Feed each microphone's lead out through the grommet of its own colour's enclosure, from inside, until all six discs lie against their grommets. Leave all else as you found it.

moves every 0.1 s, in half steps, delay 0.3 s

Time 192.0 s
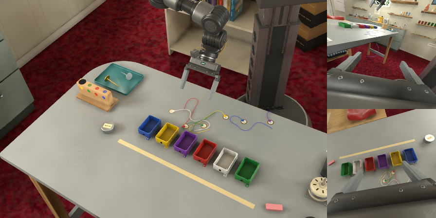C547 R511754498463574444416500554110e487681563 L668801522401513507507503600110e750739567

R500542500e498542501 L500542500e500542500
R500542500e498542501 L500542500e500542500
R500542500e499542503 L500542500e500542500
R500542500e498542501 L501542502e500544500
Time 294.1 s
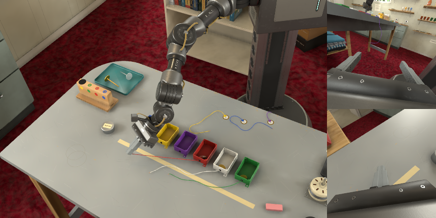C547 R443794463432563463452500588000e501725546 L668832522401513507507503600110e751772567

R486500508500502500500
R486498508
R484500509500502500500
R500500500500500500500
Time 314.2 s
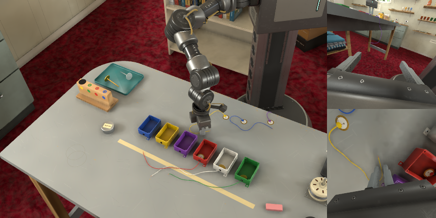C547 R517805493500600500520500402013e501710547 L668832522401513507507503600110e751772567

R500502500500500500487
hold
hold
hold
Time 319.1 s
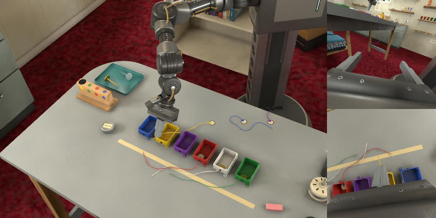C547 R472787475472586457417501555000e486712564 L668832522401513507507503600110e752772567

R532520552521502487500
R537524560524500484500
R543526565527500483500
R541526565527500483500
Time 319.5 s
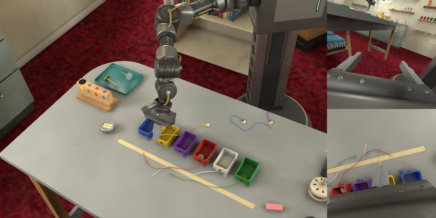C547 R471789475476590463417500555000e488712561 L668832522401513507507503600110e752772567

R535530555526500483500
R525534540521500487500
R514538518516500491500
R503536503510500494500
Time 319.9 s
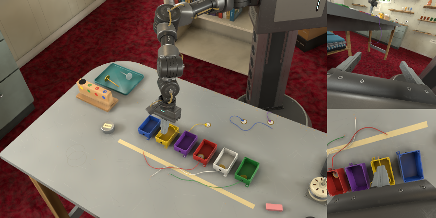C547 R480794488486597479417500556000e488713561 L668832522401513507507503600110e752772567

R496526495507500495500
R493512492
R494502491
hold
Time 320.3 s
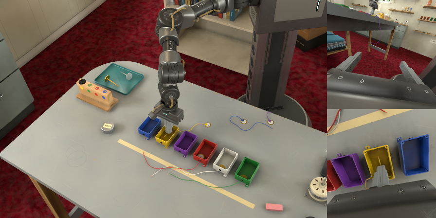C547 R483801493494599491417500556000e490715557 L668832522401513507507503600110e752772567

hold
hold
hold
hold
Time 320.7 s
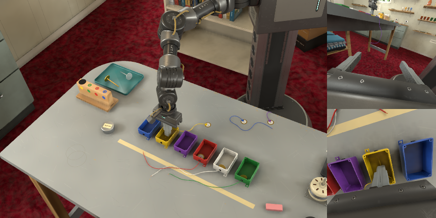C547 R482803491495600492417500556000e492716555 L668832522401513507507503600110e752772567

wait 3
R499500496500498500500
R500502494500496500500
R499502492
R498500494
R496498495
R497500497
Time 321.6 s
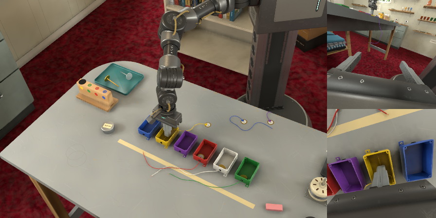C547 R482803491495600492416500555000e493717554 L668832522401513507507503600110e752772567

R497500497
R499500496
hold
hold
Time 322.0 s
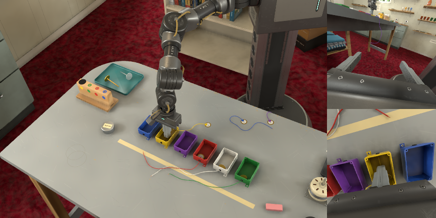C547 R481803489495600492416500554000e494717553 L668832522401513507507503600110e752772567

hold
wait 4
R501500504
R502500506499500503500
R503498507
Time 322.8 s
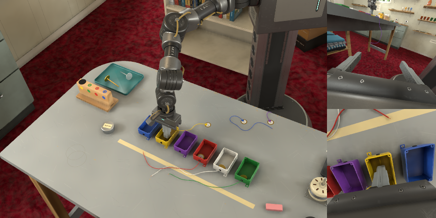C547 R481803489495600492416500554000e494717552 L668832522401513507507503600110e752772567

R502498506500500500500
R501500504
hold
hold
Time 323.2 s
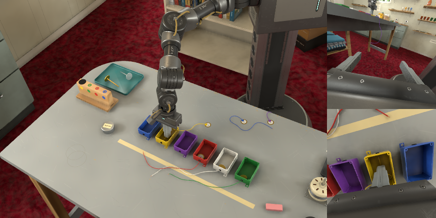C547 R481803490494599491416499554000e493717554 L668832522401513507507503600110e752772567

hold
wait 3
R503486503
R505472507e492478512
R505456507
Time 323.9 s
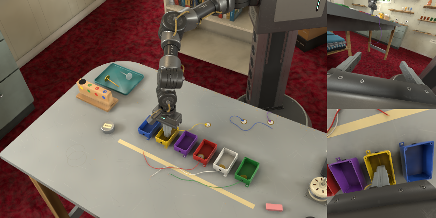C547 R481803490494599492416500554000e493717554 L668832522401513507507503600110e752772567

R503450507
R501458504
R501472502
R500486500
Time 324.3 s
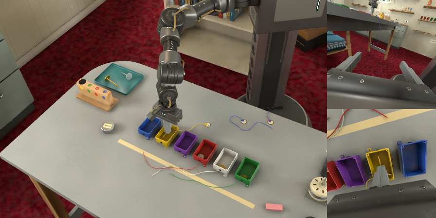C547 R482797491494599491416500554000e492713556 L668832522401513507507503600110e751772567

R500494500
hold
hold
hold
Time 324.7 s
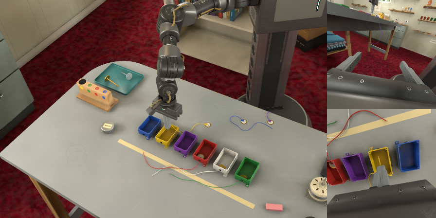C547 R482792492494599491416500554000e492710557 L668832522401513507507503600110e751772567

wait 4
R500516500
R500532500
R500546500
R499546498
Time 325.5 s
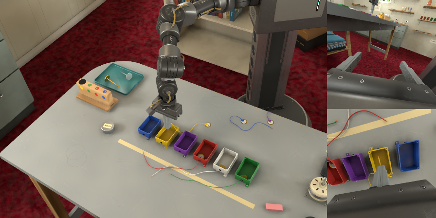C547 R482792492494599492416500554000e492710556 L668832522401513507507503600110e751772567

R497538499
R496522495
R498510494
R497502493
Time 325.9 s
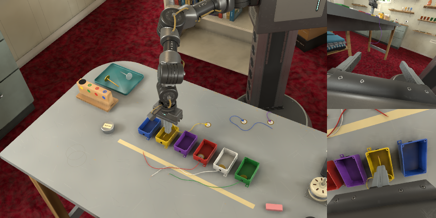C547 R482800491494599492416500554000e492714555 L668832522401513507507503600110e751772567

R498500494
R497500497
R497500499500502500500
hold
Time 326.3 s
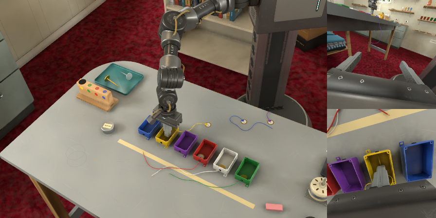C547 R482803490494599492416500554000e493716554 L668832522401513507507503600110e751772567

hold
R500500500
hold
hold
